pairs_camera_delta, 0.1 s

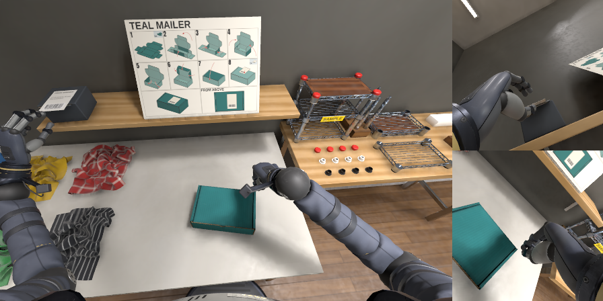R 108 122 616, 0 64 77, -23 -75 62, 0, tips 14 42 124, 21 51 126, 4 51 125, -13 51 122, -28 53 109. L -548 -90 545, 19 -76 63, 0 64 77, 27, tips 15 -26 124, 24 -68 125, 7 -68 126, -10 -40 66, -21 -39 60. Base. Head 0 50. Camera 736, 0 -64 -77

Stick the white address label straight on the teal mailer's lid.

R: position x=+0 y=+0 z=+0 grip=+1 thumb thumb_x=+1 thumb_y=+5 thumb_z=-1 index index_x=+0 index_y=-3 index_z=-1 middle middle_x=+0 middle_y=+0 middle_z=+1 ring ring_x=+0 ring_y=+0 ring_z=+0 little little_x=+0 little_y=+0 little_z=+0 | L: position x=-2 y=-12 z=+10 grip=-5 thumb thumb_x=+0 thumb_y=-2 thumb_z=+0 index index_x=-1 index_y=+3 index_z=+0 middle middle_x=+0 middle_y=+2 middle_z=+0 ring ring_x=+0 ring_y=-1 ring_z=-1 little little_x=+1 little_y=+0 little_z=-1 | base forward=+0 left=+0 turn_left=+0.0 | head pan=-0.1 tilt=-0.1
